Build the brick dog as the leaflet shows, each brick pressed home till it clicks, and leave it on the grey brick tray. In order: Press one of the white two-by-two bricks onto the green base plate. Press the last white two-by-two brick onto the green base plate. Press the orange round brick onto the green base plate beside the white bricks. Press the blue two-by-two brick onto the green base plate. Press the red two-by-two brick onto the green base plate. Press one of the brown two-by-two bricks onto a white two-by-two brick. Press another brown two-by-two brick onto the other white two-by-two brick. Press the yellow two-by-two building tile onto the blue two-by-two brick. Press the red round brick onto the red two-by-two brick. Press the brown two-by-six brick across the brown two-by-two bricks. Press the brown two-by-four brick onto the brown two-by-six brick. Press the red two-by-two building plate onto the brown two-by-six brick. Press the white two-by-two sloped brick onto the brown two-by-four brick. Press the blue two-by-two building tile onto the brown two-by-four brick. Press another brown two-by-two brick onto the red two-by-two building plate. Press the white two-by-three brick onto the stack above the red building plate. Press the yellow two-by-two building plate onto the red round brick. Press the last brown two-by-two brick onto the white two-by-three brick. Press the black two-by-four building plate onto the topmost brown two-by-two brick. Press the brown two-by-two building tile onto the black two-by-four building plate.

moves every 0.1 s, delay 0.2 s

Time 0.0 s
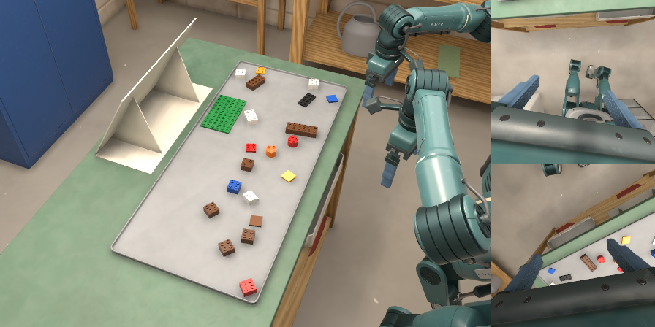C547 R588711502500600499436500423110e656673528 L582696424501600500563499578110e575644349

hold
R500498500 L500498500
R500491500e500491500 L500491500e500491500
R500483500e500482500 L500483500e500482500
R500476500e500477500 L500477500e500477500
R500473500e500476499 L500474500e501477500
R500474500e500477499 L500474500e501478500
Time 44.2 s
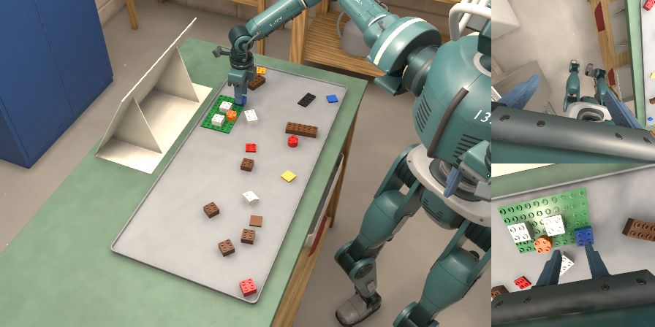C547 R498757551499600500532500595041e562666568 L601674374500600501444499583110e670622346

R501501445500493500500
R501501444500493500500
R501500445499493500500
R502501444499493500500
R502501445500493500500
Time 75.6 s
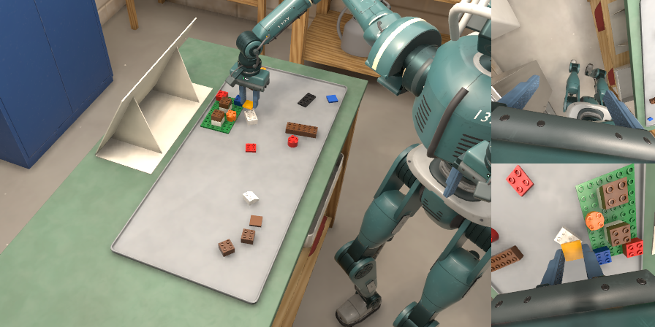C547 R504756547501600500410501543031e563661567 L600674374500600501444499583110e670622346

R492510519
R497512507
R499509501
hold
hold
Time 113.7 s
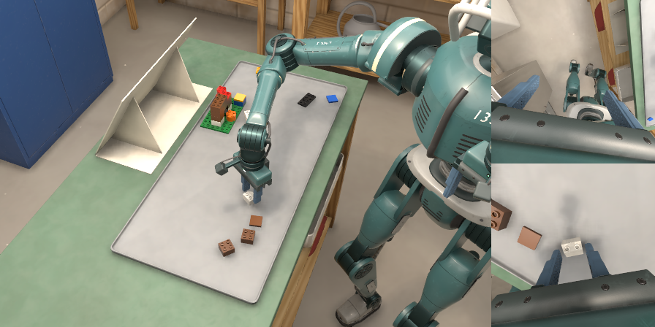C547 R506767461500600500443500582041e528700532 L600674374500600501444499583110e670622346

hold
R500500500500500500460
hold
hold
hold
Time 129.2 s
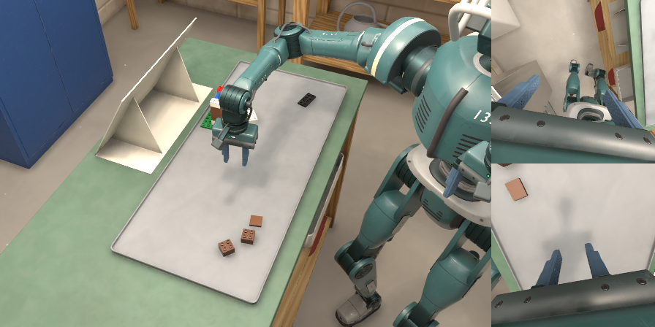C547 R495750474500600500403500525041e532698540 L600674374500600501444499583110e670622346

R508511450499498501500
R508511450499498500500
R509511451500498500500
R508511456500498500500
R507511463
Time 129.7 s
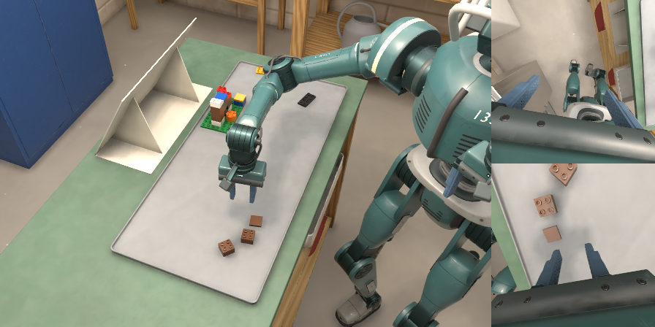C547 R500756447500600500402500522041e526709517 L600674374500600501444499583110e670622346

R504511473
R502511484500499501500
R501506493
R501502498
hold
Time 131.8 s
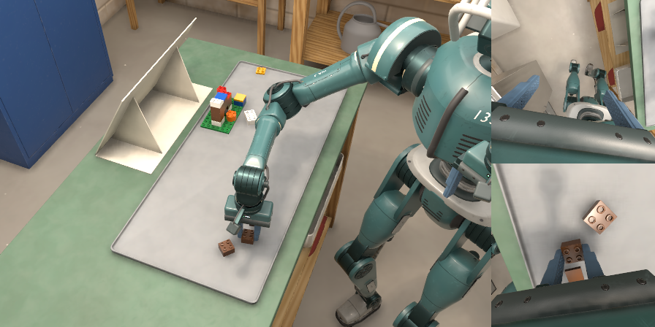C547 R504768429500600500402500520031e526715500 L600674374500600501444499583110e670622346

R500491504
R499481511
R496478526499501500500
R494480541500502499500
R493484551500502499500
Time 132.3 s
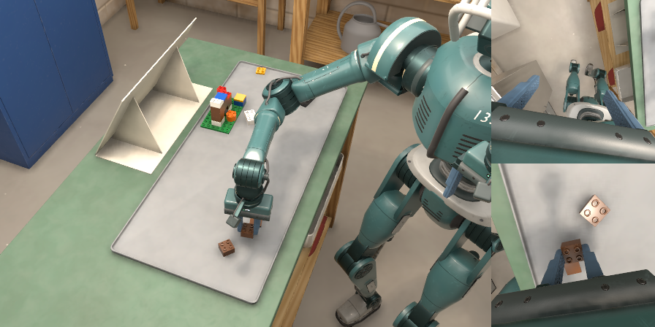C547 R503763432500600500402500520031e526714503 L600674374500600501444499583110e670622346

R493486553500502499500
R493488553500502500500
R492488553
R492488553501502500500
R492488553
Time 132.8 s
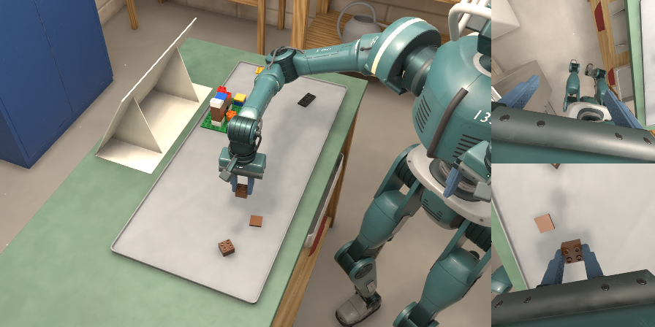C547 R499755459500600499403500524031e528706526 L600674374500600501444499583110e670622346

R493488553500502499500
R493488553
R493488553500502500500
R493488552501502500500
R493488553
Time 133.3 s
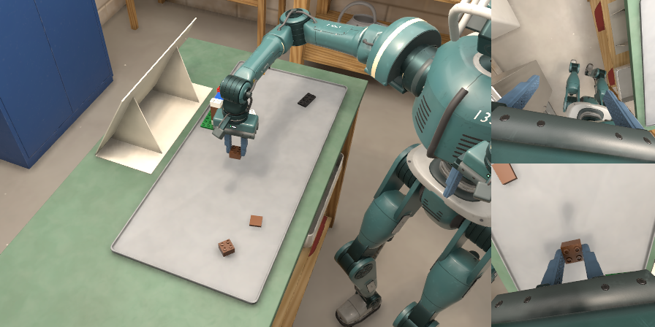C547 R495748488500600499404500527031e536690548 L600674374500600501444499583110e670622346

R492488553500501499500
R492488554500502500500
R493488553500502500500
R493487553500502500500
R492488554
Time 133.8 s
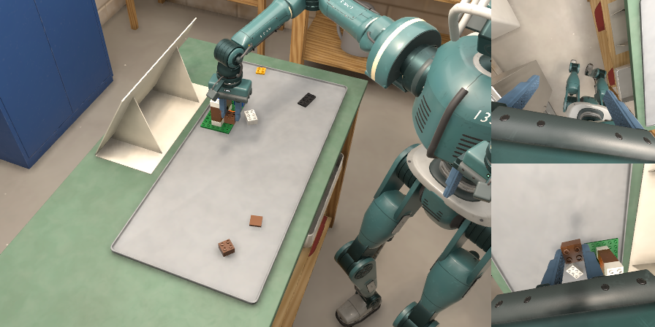C547 R491742517500600499405500530031e548669560 L600674374500600501444499583110e670622346

R492490553501502500500
R493493551501502500500
R494502545500502500500
R495512535
R497518520
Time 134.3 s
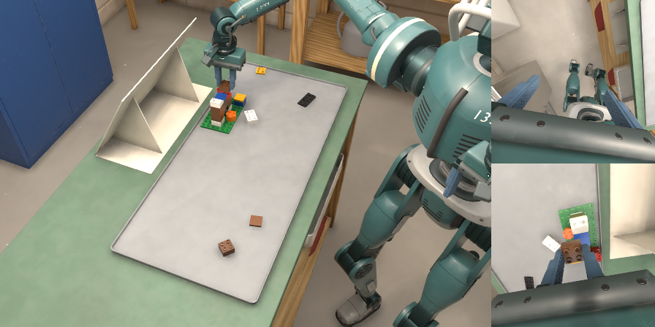C547 R486736545500600500406500533031e555657563 L600674374500600501444499583110e670622346

R499517506
R500510500
R500503500
hold
hold
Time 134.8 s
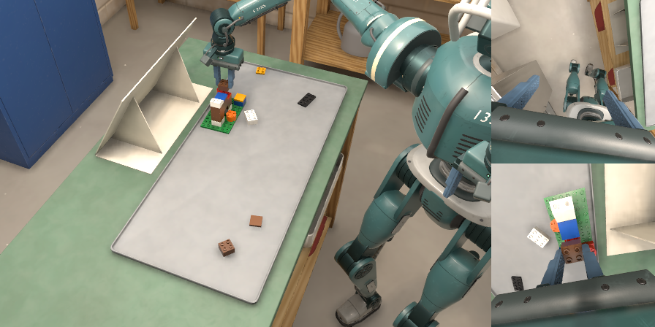C547 R485743552500600500406500534031e554659562 L600674374500600501444499583110e670622346

R500501500500501500500
R501502501
R501505501
R500508501
R499507500
R499504499
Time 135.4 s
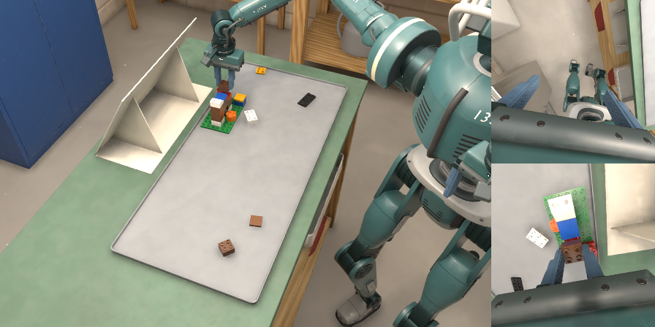C547 R486745552500600500406500535031e554659562 L600674374500600501444499583110e670622346

R500504499
R500506499
R500506500
R500504501
R500503500
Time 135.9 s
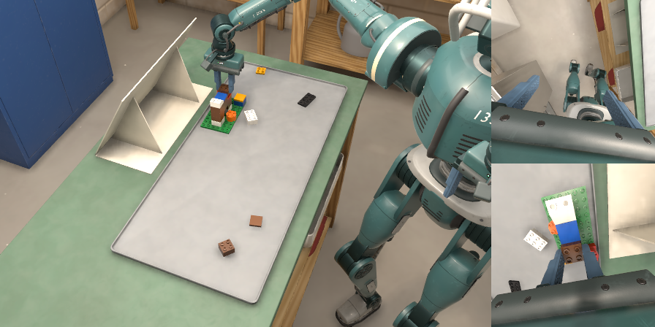C547 R485748552500600500406500535031e553661562 L600674374500600501444499583110e670622346

R500503500
R500505500
R500507500
R500510500
R500512500
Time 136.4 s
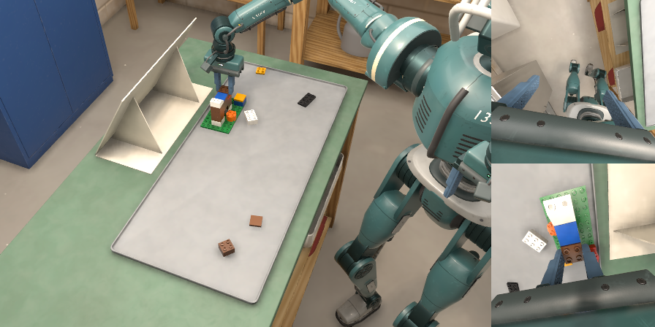C547 R485749552500600500406500535031e552662562 L601674374500600501444499583110e670622346

R500510500
hold
hold
R500505500
R500501500500500499510
R500500500
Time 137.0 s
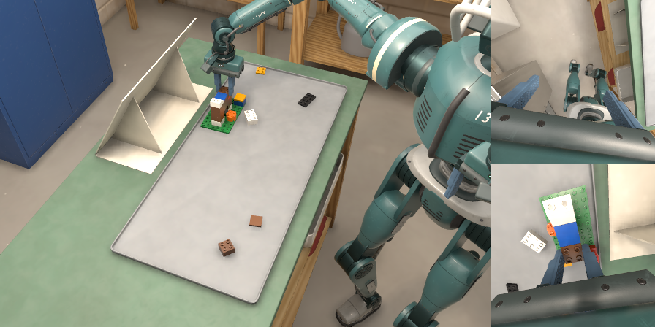C547 R485750552499600500406500535031e552662562 L601674374500600501444499583110e670622346

hold
hold
R501497500
R501487500
R503476498500499500500
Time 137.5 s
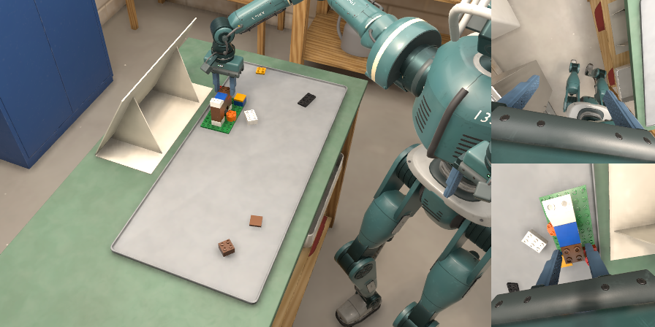C547 R485750552500600500406500535041e552662562 L601674374500600501444499583110e670622346

R514478492500492500500
R527487485500485500500
R533498482500482500500
R532507482500481500500
R528518484499481500500
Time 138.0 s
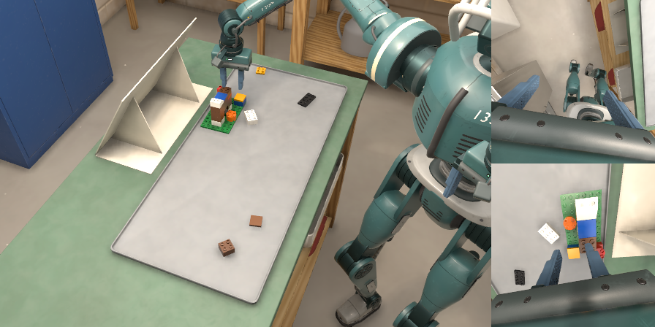C547 R493742548500600500402500521041e557654563 L600674374500600501444499583110e670622346

R523527487499481500500
R516533492500481500500
R510535495500481499500
R504530497500486500500
R501522499500491500500
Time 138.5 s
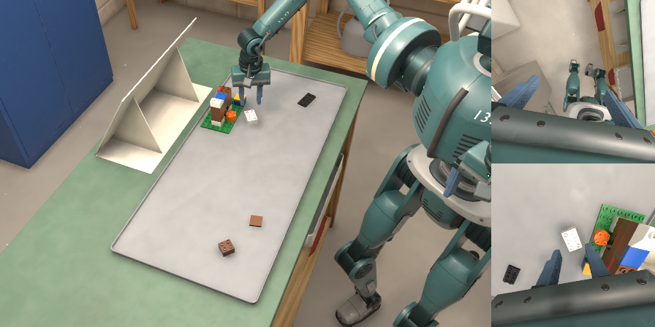C547 R506754541500600500401500485041e560651563 L600674374500600501444499583110e670622346

R501512500
hold
hold
hold
R499504501
R498509501
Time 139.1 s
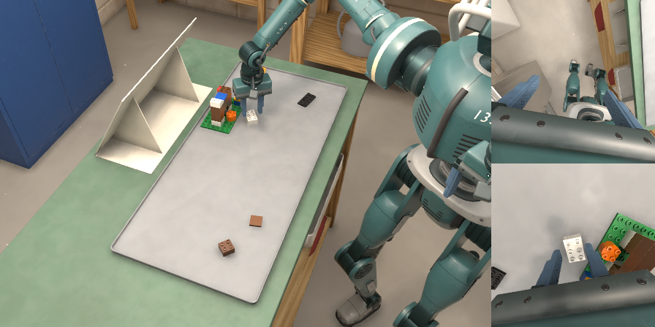C547 R506762541500600500403500474041e556656563 L600674374500600501444499583110e670622346

R499512501500501500500
R499510500
R500507500
R500506500
hold
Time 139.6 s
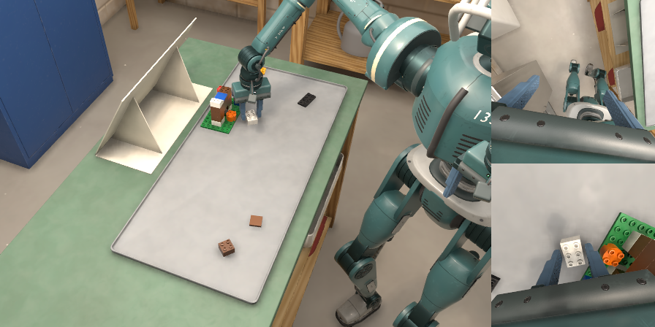C547 R506767541500600500403500475041e555659563 L600674374500600501444499583110e670622346

hold
R501500500500500500460
hold
hold
hold
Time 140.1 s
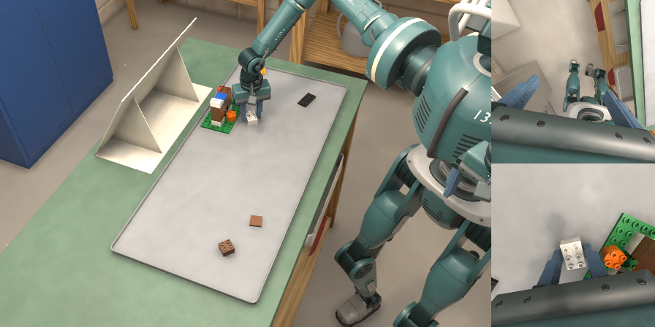C547 R506768541500600500403500475034e554659563 L600674374500600501444499583110e670622346

hold
hold
R499488501500501500500
R499475501500504500500
R498465501500510500500e516483504
R495461502500516500500
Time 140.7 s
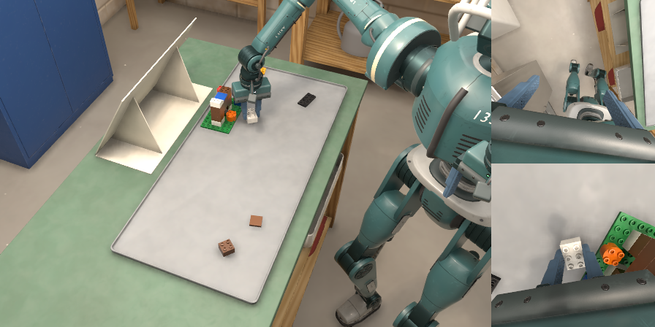C547 R506764542500600500403500476031e555658563 L600674374500600501444499583110e670622346

R491460506500519500500
R486463509500519500500
R477471513500519500500
R470480518500519499500
R467489520499519499500
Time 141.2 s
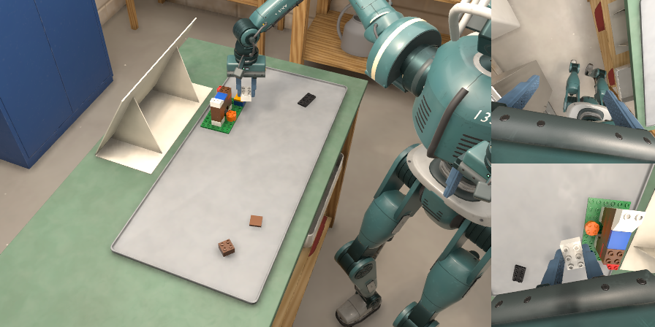C547 R501744544500600500400500507031e562650564 L600674374500600501444499583110e670622346

R468495519500517500500
R478502513500511501500
R490508506501505501500
R497507502
R499503500500500500500
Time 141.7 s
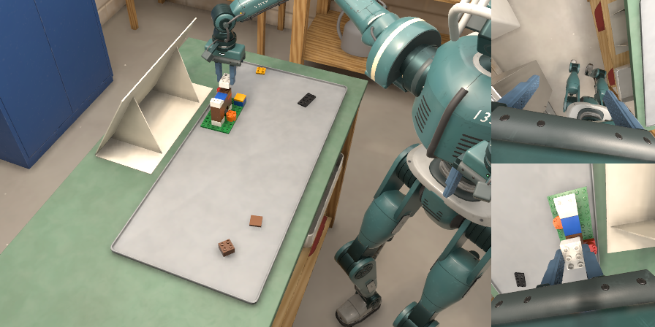C547 R486741553500600499406501534031e555657563 L600674374500600501444499583110e670622346

hold
hold
R500502500
R499505500
R499506500
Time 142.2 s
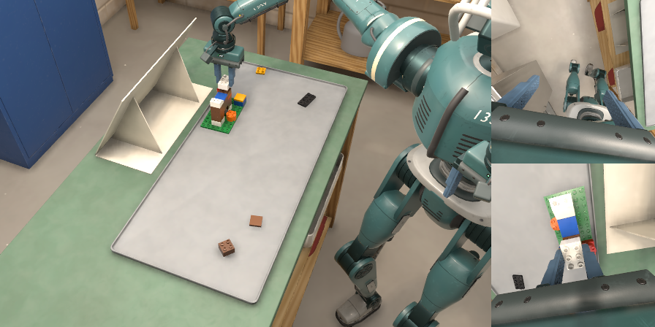C547 R486742553500600499406501535031e554658563 L600674374500600501444499583110e670622346

R500504500
R500503500
R500503500
R500505500
R500507500
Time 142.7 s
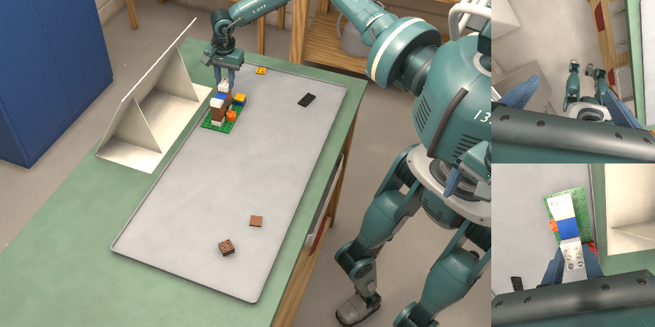C547 R486745553500600499406501535031e554659562 L600674374500600501444499583110e670622346

R500510500
R500512500
R500510500
hold
hold
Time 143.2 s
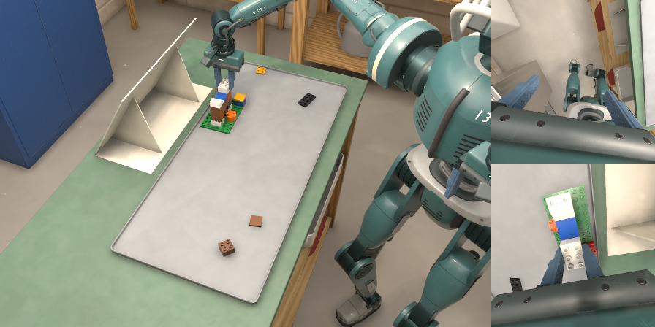C547 R486746553500600499406500535031e553660562 L601674374500600501444499583110e670622346

R500505500
R500501500499499500510
R500500500
R500499500500500500500
hold
R500498500
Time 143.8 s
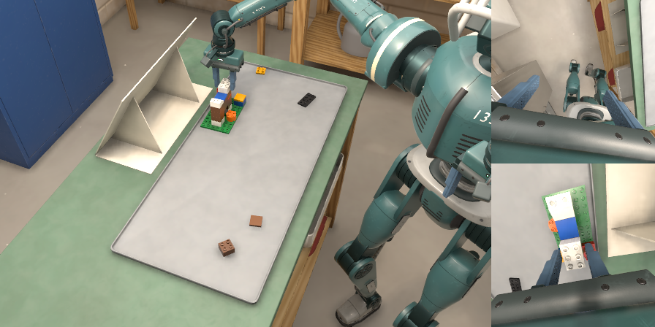C547 R486746553500600498406501534041e553660562 L600674375500600501444499583110e670622346

R500489501
R502479504
R510478516500498500500
R518486529500497500500
R522502538500497500500
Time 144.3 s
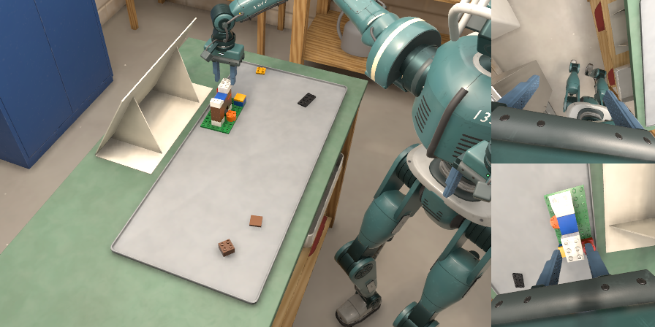C547 R486740554500600499406501534041e555658563 L600674374500600501444499583110e670622346

R523516539500496500500
R523522540500496500500
R523523540501497500500
R523523540501497500500
R523523540500496500500e505512506
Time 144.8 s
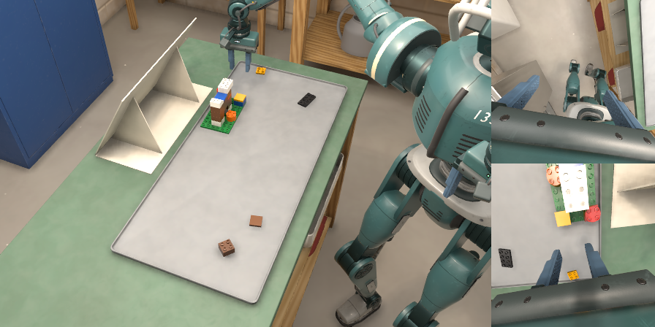C547 R498744575500600499404500528041e562652564 L600674374500600501444499583110e670622346

R522523539500496500500
R522523538501496500500
R521520535501497500500
R517517529500498500500
R513513522500498500500
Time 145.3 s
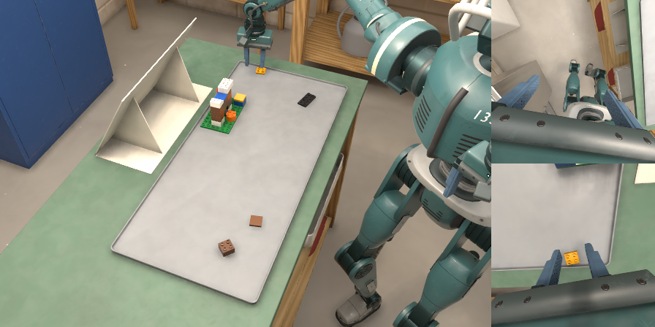C547 R510757596500600500402500521041e564657567 L600674374500600501444499583110e670622346

R508508515
R504504508
hold
hold
hold
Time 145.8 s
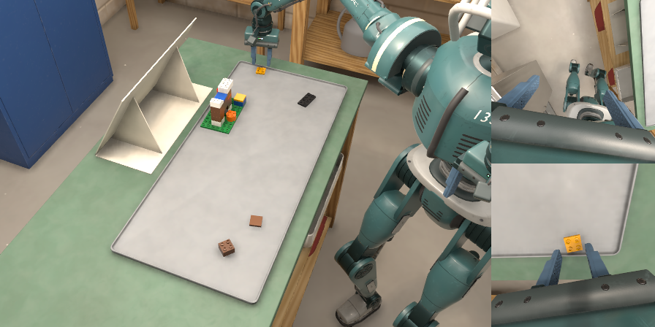C547 R515762605500600499402500519041e563662568 L600674374500600501444499583110e670622346

R500506500
R500512500500501500500
R499515500
R499514500
R500510500
R500507500
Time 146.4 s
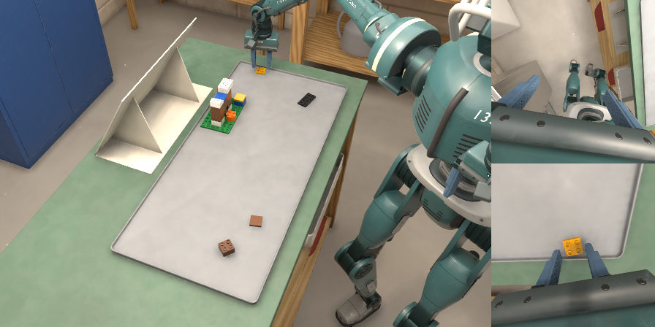C547 R515766605500600500402500520041e561665567 L600674374500600501444499583110e670622346

R500504500
hold
hold
R500500500501500500460
hold
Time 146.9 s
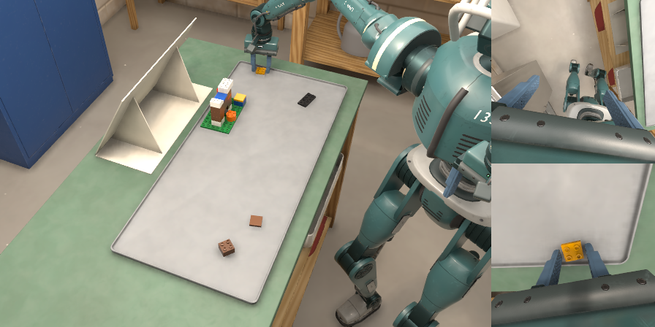C547 R515769605500600500402500520041e559667567 L600674374500600501444499583110e670622346

hold
hold
hold
hold
R498491497499501500500
R494482493
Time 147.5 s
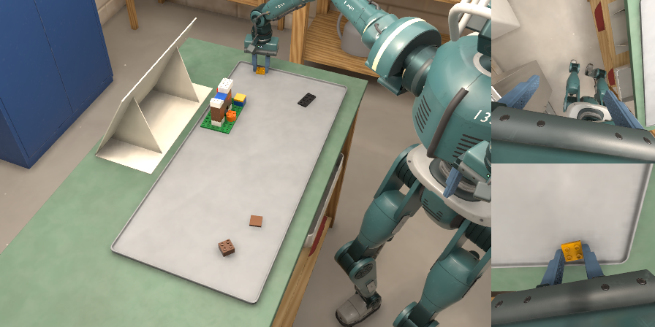C547 R515769605500600500402500520031e559667567 L600674374500600501444499583110e670622346

R487473485500502500500
R480469476501503500500
R476467471500503499500
R474467471500503499500
R474467471500503500500
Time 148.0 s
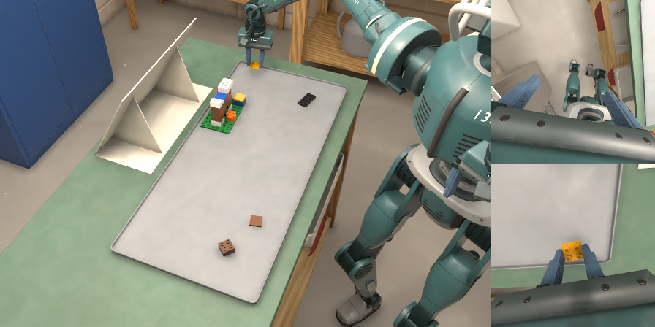C547 R508757597500600501403500523031e562660567 L600674374500600501444499583110e670622346

R474466470500503500500
R475467471500503500500e498496498
R475467471500504500500
R474467470499504500500
R475468470499503500500
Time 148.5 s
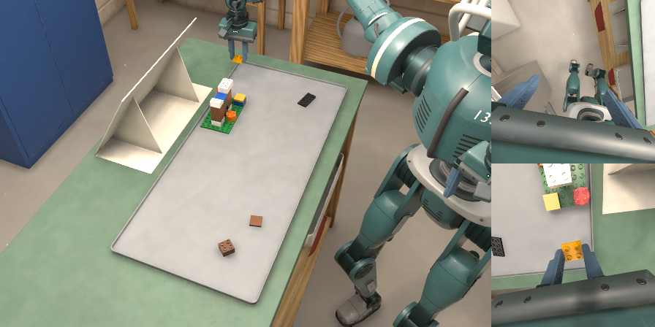C547 R494739581500600501404500529031e562654565 L600674374500600501444499583110e670622346

R477472474500503500500
R481477479
R488491487500501500500
R494503494
R498506498
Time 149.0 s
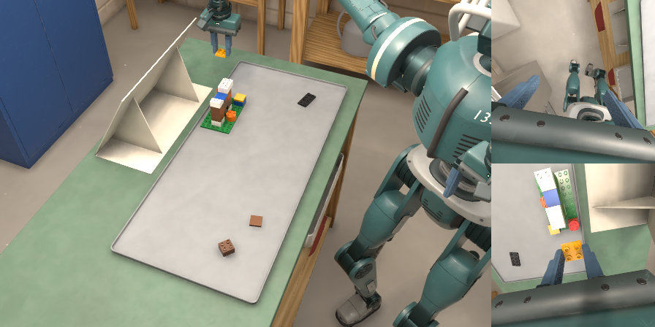C547 R483724567501600500406500534031e557656563 L600674374500600501444499583110e670622346

hold
hold
hold
R500505500
R499510500499500500500
R499512500
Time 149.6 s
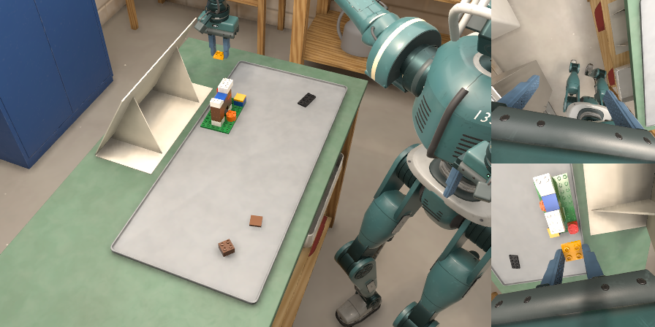C547 R482726566501600500406500534031e555657563 L600674374500600501444499583110e670622346

R500512500
R500512500
R500512500
R500512500
R500512500
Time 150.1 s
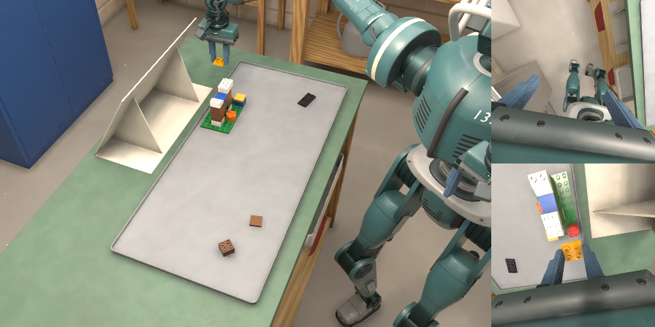C547 R482732566501600499406501534031e554659563 L600674374500600501444499583110e670622346

R500512500
R500511500
R500511500
R500512500
R500512500
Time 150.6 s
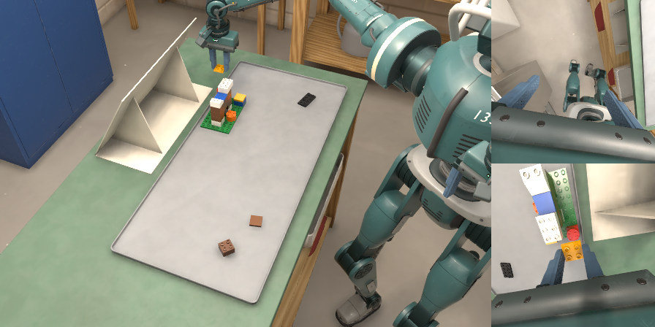C547 R482739566501600499406501534031e553661562 L600674374500600501444499583110e670622346

R500512500
R500512500
R500512500
R500511500
R500511500
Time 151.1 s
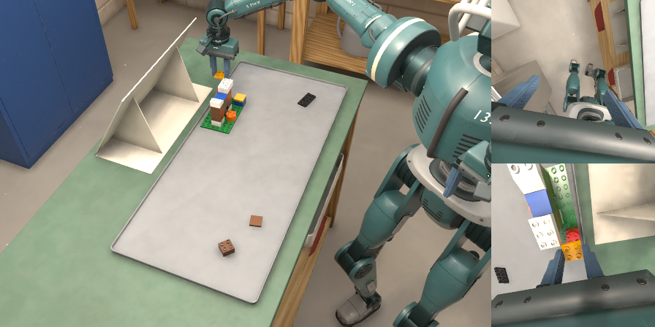C547 R482745566501600499406501534031e552663562 L600674374500600501444499583110e670622346

R500512500
R500512500
R500512500
R500512500
R500512499
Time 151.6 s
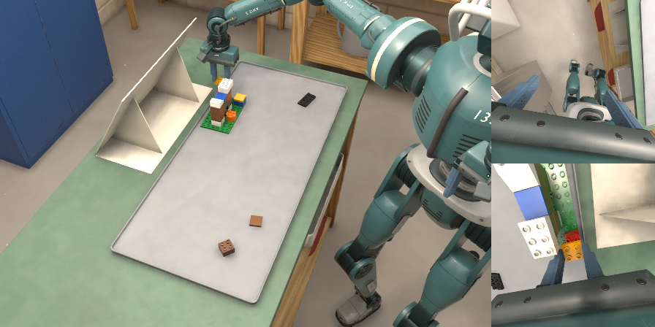C547 R482751566501600500406501534031e550666561 L600674374500600501444499583110e670622346

R500511500
R500507500
R500504500
R500503500
R500504500
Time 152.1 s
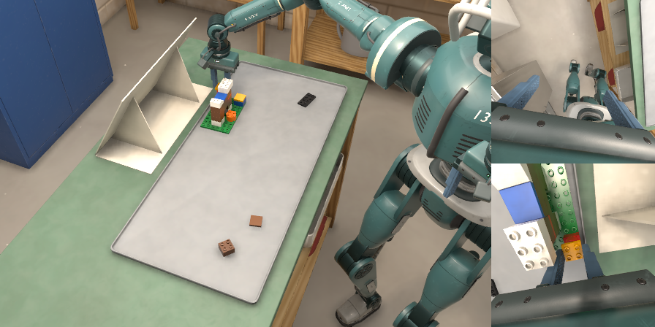C547 R482757566501600500406501534031e549669561 L600674374500600501444499583110e670622346

R500505500
R500507500
R500511500
R500513500
R500511500
